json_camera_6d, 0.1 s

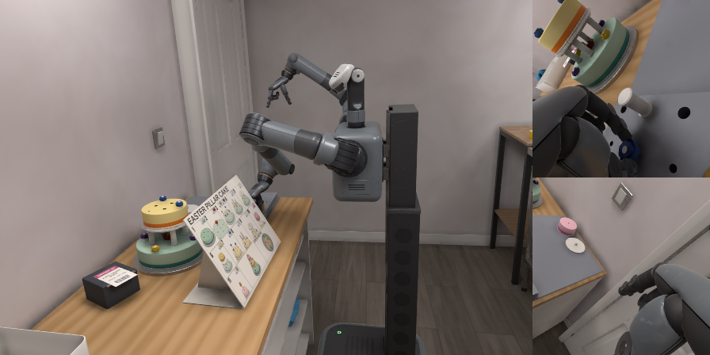R 61 -376 2061, 8 95 29, -98 13 -15, 71, tips 17 -13 122, 29 104 124, 6 43 75, -13 40 66. L -47 153 1647, 13 99 9, 81 -16 56, 8, tips 15 -29 123, 25 -64 124, 6 -44 70, -13 -40 61. Base. Camera 671, -8 -95 -29
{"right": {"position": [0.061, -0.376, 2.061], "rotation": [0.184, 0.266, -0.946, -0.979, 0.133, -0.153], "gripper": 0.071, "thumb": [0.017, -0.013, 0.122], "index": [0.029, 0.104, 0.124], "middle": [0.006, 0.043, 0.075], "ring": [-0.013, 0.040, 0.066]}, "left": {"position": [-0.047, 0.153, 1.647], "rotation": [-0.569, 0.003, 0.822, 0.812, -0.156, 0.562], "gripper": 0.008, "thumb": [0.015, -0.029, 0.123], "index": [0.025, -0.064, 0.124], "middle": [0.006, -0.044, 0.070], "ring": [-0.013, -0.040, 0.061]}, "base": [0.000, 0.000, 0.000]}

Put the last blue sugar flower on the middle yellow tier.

{"right": {"position": [0.061, -0.377, 2.060], "rotation": [0.182, 0.266, -0.947, -0.980, 0.132, -0.151], "gripper": 0.070, "thumb": [0.016, -0.013, 0.122], "index": [0.029, 0.105, 0.124], "middle": [0.006, 0.043, 0.075], "ring": [-0.013, 0.040, 0.066]}, "left": {"position": [-0.049, 0.127, 1.639], "rotation": [-0.569, 0.002, 0.822, 0.812, -0.156, 0.562], "gripper": 0.000, "thumb": [0.019, -0.044, 0.119], "index": [0.024, -0.049, 0.120], "middle": [0.006, -0.044, 0.068], "ring": [-0.013, -0.040, 0.059]}, "base": [0.000, 0.000, 0.000]}
